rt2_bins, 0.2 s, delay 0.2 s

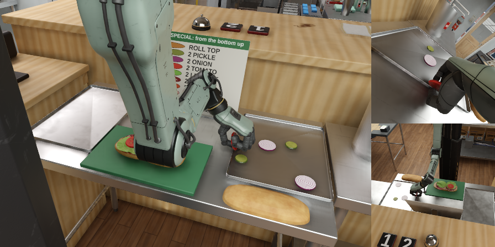R 577 119 3, 2 -3 -100, 46 -89 4, 1, tips 22 38 129, 25 65 132, 8 53 90, -13 48 80. Base. Camera -118 -299 609, 61 58 -54, 70 -71 4

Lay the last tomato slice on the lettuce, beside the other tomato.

0 128 128 132 129 129 128 255 128 130 128 127 129 129 128 128 126 128 128 126 128 128 128
